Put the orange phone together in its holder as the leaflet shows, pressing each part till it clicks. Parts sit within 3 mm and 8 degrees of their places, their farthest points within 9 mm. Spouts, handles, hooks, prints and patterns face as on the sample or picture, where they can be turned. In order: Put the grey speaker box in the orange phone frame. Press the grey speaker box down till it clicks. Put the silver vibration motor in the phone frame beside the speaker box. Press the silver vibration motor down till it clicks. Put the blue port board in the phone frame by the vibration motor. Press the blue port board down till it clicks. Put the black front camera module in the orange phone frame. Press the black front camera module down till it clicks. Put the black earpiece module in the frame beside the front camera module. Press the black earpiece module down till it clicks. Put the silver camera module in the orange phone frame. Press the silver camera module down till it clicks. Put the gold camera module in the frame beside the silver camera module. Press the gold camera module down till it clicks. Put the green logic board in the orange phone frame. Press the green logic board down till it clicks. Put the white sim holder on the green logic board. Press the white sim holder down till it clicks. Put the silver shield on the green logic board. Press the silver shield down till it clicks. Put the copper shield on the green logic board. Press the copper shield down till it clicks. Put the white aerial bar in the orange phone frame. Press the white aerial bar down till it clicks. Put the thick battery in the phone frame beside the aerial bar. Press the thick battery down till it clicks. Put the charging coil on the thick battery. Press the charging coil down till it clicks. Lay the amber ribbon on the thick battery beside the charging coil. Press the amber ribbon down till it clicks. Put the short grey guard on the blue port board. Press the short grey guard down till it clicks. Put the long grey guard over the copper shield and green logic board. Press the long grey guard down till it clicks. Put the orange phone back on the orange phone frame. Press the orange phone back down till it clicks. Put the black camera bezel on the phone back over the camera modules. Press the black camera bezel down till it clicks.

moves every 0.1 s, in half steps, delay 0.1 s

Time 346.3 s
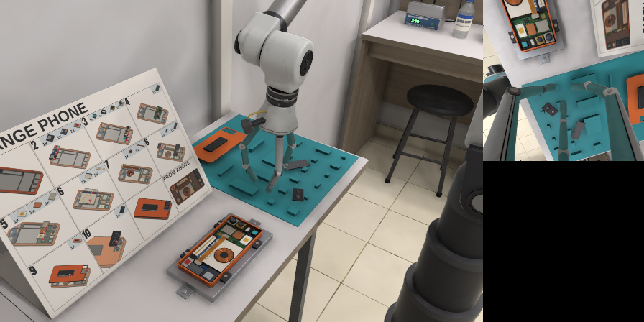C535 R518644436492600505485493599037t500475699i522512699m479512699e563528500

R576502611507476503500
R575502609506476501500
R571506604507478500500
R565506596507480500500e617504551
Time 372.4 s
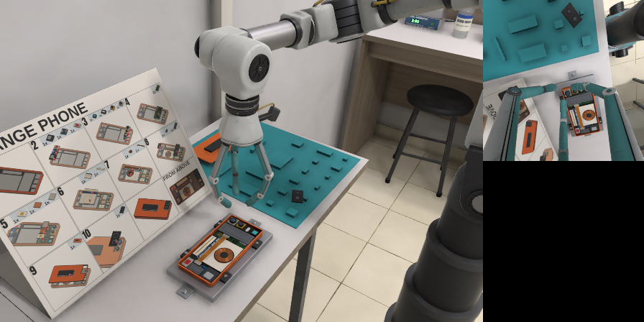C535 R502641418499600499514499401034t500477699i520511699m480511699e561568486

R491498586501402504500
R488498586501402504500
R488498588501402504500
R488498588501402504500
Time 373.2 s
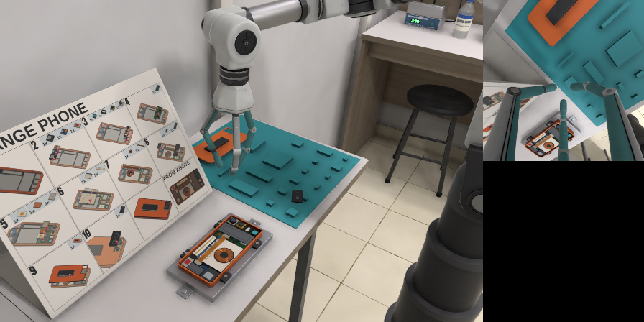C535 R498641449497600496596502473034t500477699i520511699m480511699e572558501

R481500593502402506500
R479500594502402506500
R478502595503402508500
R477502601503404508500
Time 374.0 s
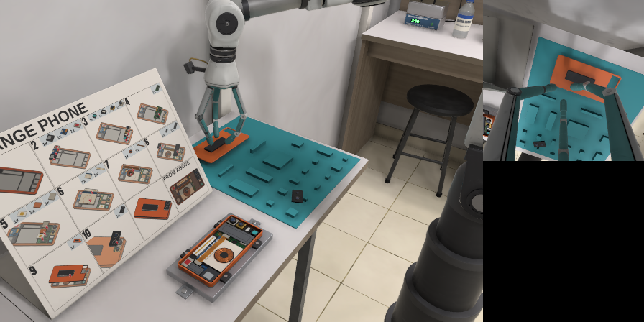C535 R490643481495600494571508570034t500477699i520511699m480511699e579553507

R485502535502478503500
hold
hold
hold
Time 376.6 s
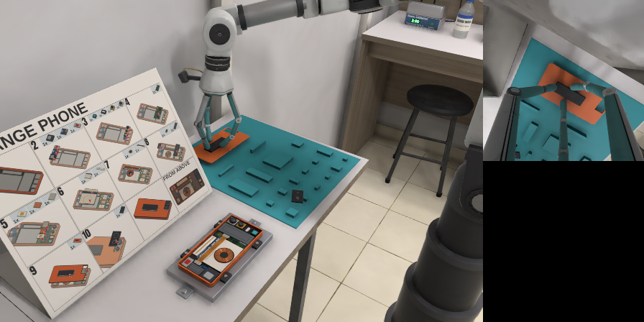C535 R487651487495600494561508579034t500477699i520511699m480511699e577557505

Ri495498500m505497500
Ri494497499m506497499
Rm505497499
Ri495497499m505498499
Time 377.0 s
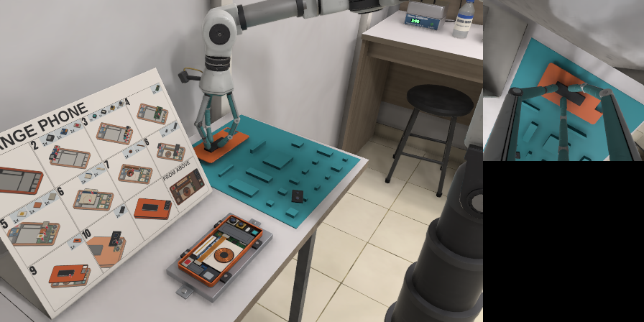C535 R487651487495600494561508579024t500480699i515508700m485508700e577557505

Ri494498499m507498499
Ri493499499
Rm509499498
Ri491500498m510499497
Ri489500498m511500497
Ri488501497m512501497
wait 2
R501494497
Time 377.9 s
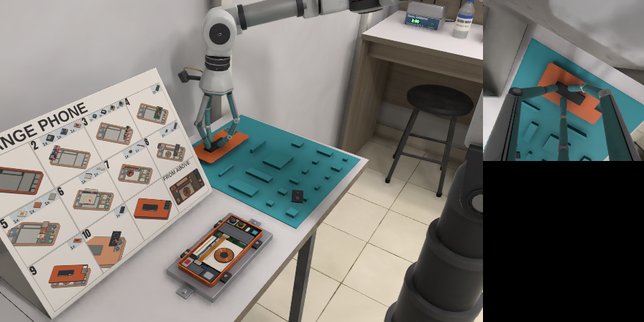C535 R487651487494600494561508579024t500480699i515509701m485508701e577556505

R501490497
R501484497
R501478497
R501474497
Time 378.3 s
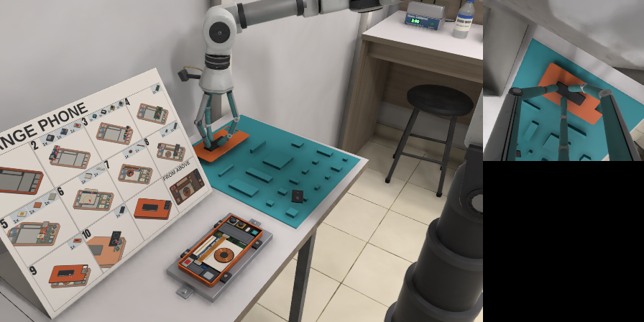C535 R487649487495600494561508579024t500480699i515510701m485509701e577556505

R501472497
R501478497
R501486497499500498500
hold
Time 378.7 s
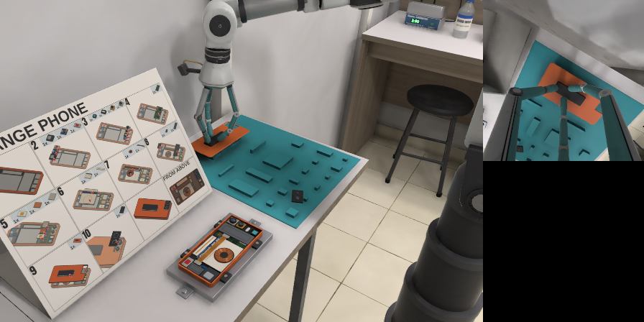C535 R487646487494600494561508579024t500480699i515510701m485509701e577554506

hold
R501496497
hold
R511496488
R525496473
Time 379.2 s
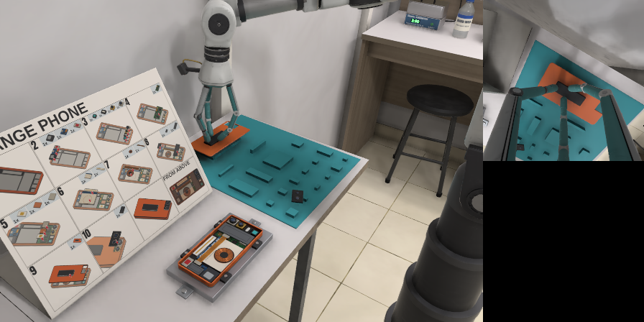C535 R487646487495600493561508579024t500480699i515510701m485509701e577554506

R548494450
R569494424
R581492403
R587494390
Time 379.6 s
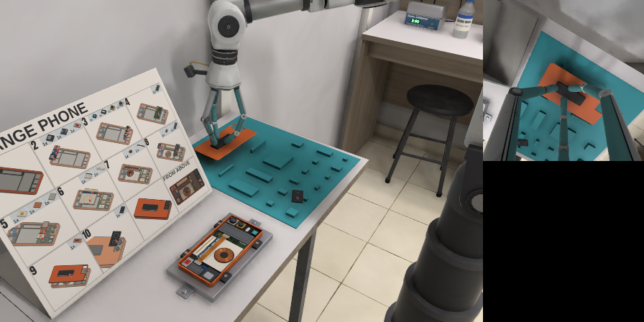C535 R493645481495600494561508579024t500480699i515510701m485509701e581554508

R584494382
R579494378
R570492372500498500500e499504498
R565492368
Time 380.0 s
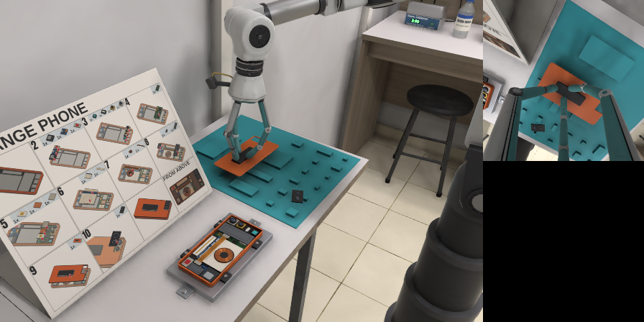C535 R507645463495600494561508579024t500480699i515510701m485509701e586555510

R558494366
R552494363
R546496362
R538494360500498500500
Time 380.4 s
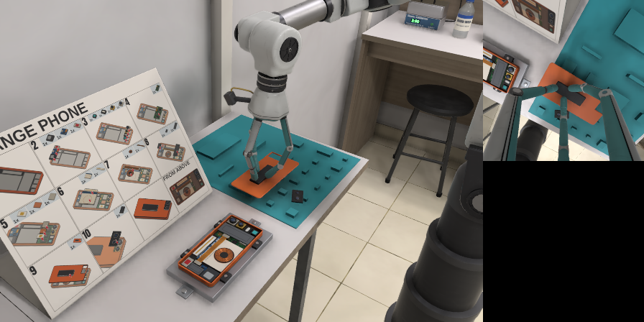C535 R515644444494600494560508579024t500480699i515510701m485509701e582556508

R531496358
R521496357
R510496355498498501500
R497496354
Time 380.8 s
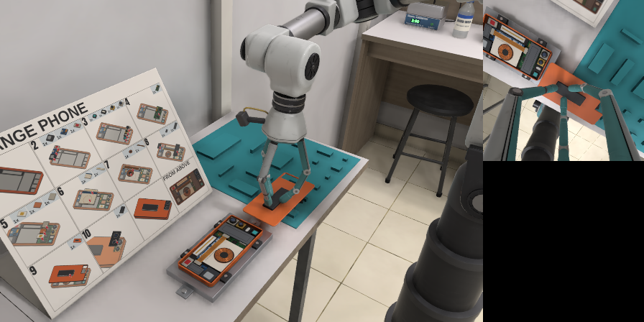C535 R521643422494600494560508580024t500480699i515510701m485509701e571561499

R481498358498498501500
R459498366
R433500384
R404500413499498503500
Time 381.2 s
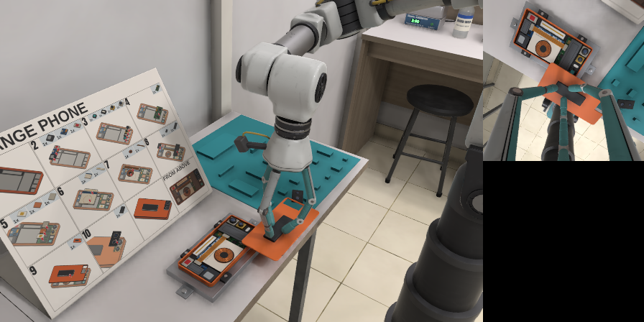C535 R519643396494600493559509580024t500480699i515510701m485509701e557566483

R387502449
R382502486
R393502510
R417502520
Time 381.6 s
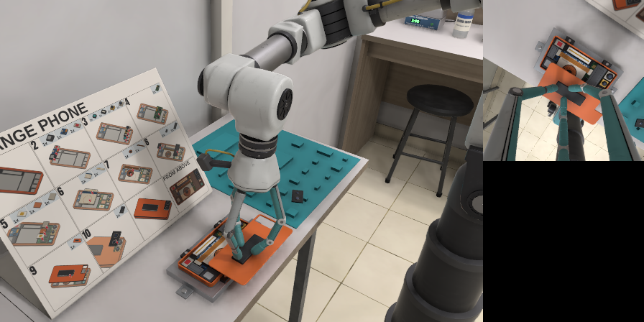C535 R505644386494600493558509581024t500480699i515510701m485509701e548565470

R448500519
R472498512
hold
hold
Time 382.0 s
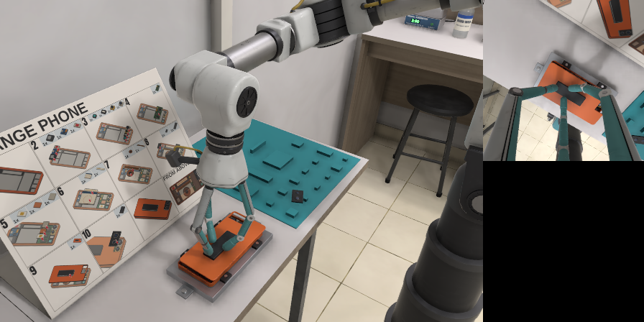C535 R492644389493600493558510581024t500480699i515510701m485509701e546564468

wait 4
R501500497
hold
hold
R501506497
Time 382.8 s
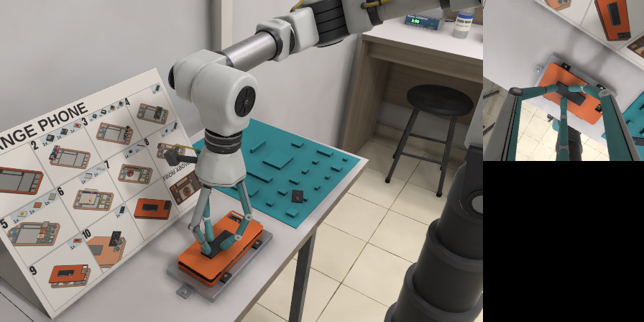C535 R491644389493599493558510581024t500480699i515510701m485509701e546564468

R499512498501498497500
R500514500
R499510498
R501504497499500498500
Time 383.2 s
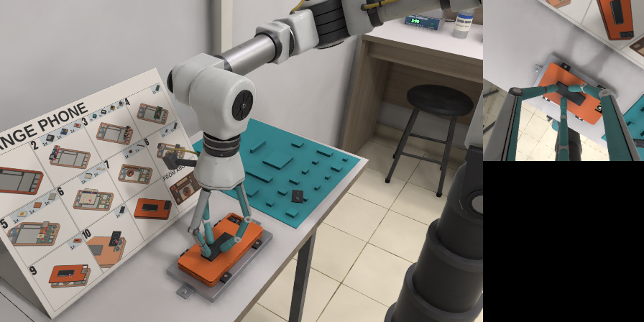C535 R491646389494600493558509581024t500480699i515510701m485509701e546565467

hold
hold
hold
Ri504502500m495503500
Ri505503500
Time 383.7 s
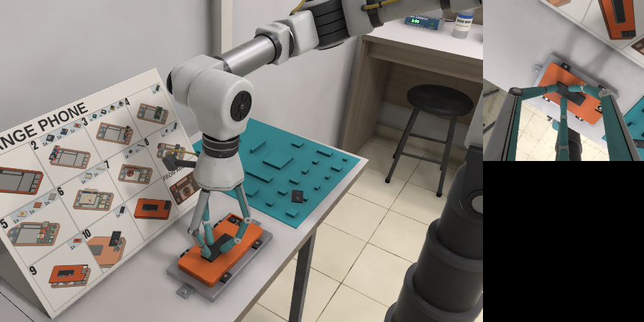C535 R491647389494600492558509581024t500480699i515510701m485509701e546565467

Rm496502499
Ri502501500m497501500
Ri500499499m499500499
Ri499499499
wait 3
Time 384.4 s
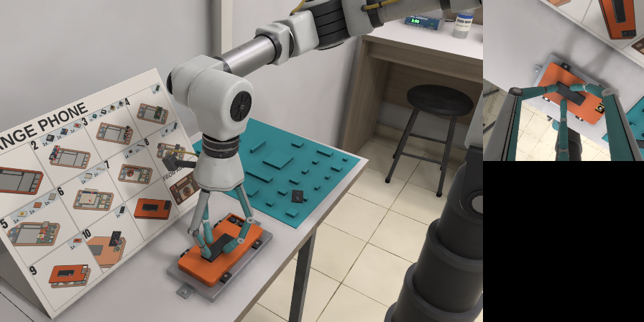C535 R491647389495600492558509581031t500480699i519511700m481511700e546565467

R501496497
R501492497
R499488496508500494500
R498488494517500489500
R497490492517500489500
hold
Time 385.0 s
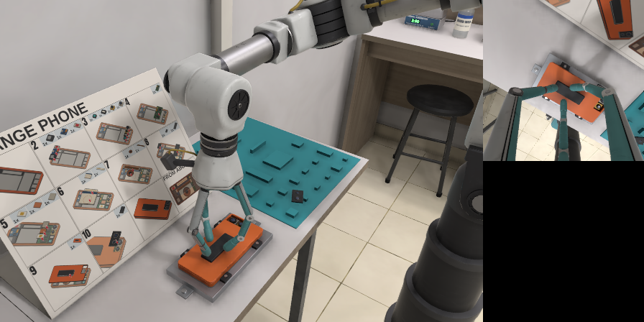C535 R491645390497600496558505581031t500480699i519511700m481511700e545563465

hold
hold
R502498499
hold
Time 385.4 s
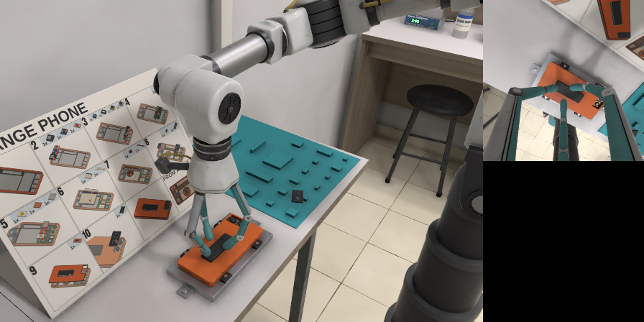C535 R491645389500600500558500581031t500480699i519511700m481511700e542562461

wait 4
R504498502t500505500i495497500m505497500
R507500507t500510500i490494500m510494500
R510500510t500504499i494496498m506496498
R511500512t500516494i480488491m520488491
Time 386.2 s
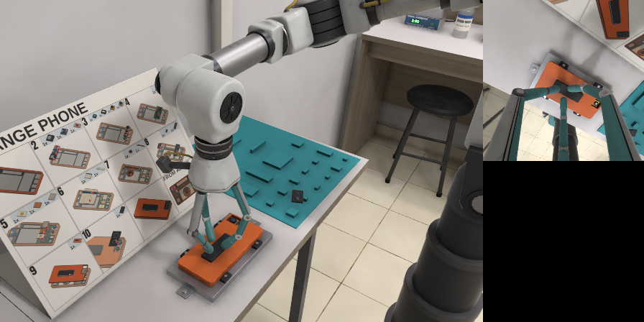C535 R492645390500600500558500581015t500487699i512507700m487508700e543562462

R511500512t500502500i498498500m502499500
R511500512t500507498i491495497m509495497
R510500510t500509497i487493495m512493496
R510500510t500498501i501501501m499501501
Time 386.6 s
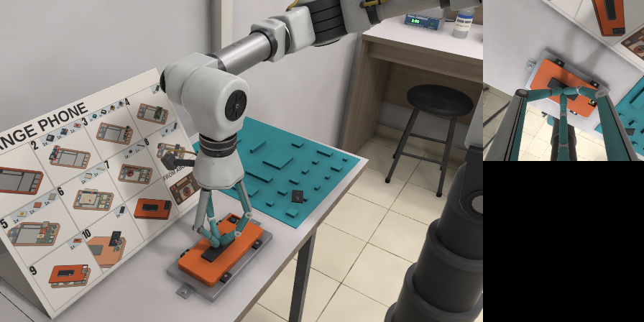C535 R493645392500600500558500581001t500492698i506503697m494503697e544562464

R510500510t500501501i497498500m503499500
R510500510t500496503i504503503m496503503
R507504507t500502499i497498499m503498499
R505510504t500498501i503502502m497502502
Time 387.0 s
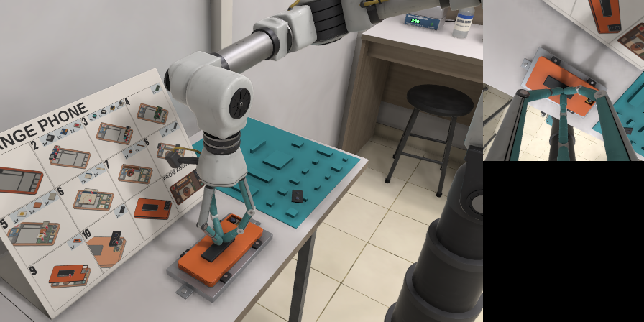C535 R495645394500600500558500581003t500491699i506503699m493504699e545562467

R502520499i503502501
R501528497
R501534497t500499500
R502542499
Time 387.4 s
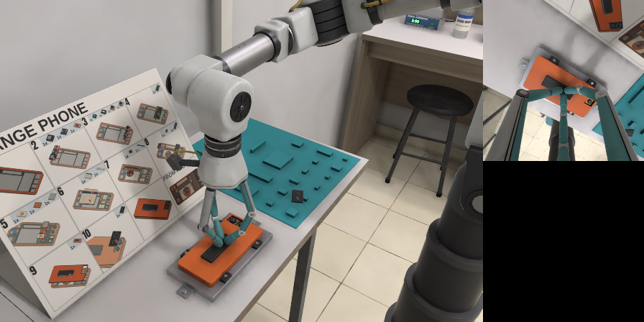C535 R495647395500600500558500581005t500492699i507505699m492505699e545563467

R502544499t500497501m498500501
Rt500498501
Rt500504499i494495498m506495498
R503542501t500512496i484489494m516489494
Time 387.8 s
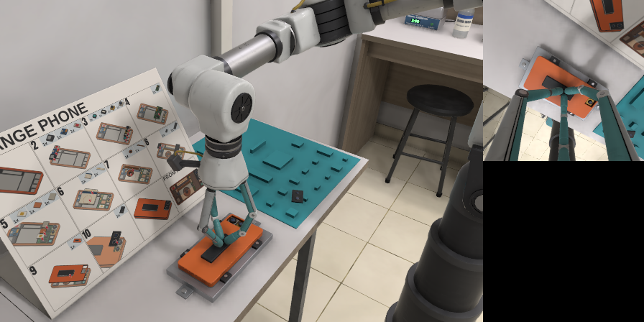C535 R495648394499600500558501582005t500492698i507506697m492506697e545563466

Rt500521492i473483487m527483487
Rt500525489i468480482m532480482
R506524505t500525489i468480482m532481482
R506496505
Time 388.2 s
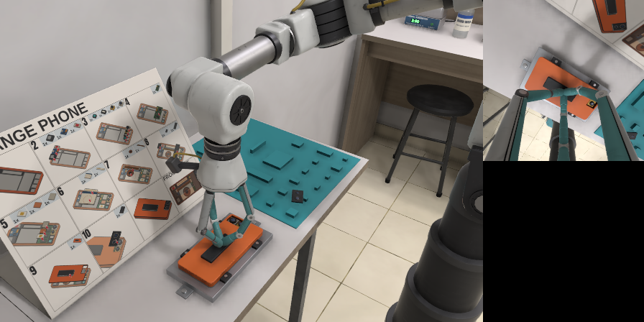C535 R494648394499600499558501582000t500496695i503503695m496503695e545564466

R506472505t500525489i467481482m533481482
R507448503m532482482
R505440497t500523490i469482483m530482483
R503458498t500520492i473484485m527484485
